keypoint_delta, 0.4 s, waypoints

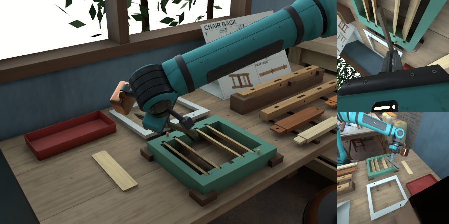R -17 455 813, 9 74 67, -41 64 -65, 6. Camera 575, -1 46 89, 100 2 0

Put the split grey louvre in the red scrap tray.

R453504564409496496428489501
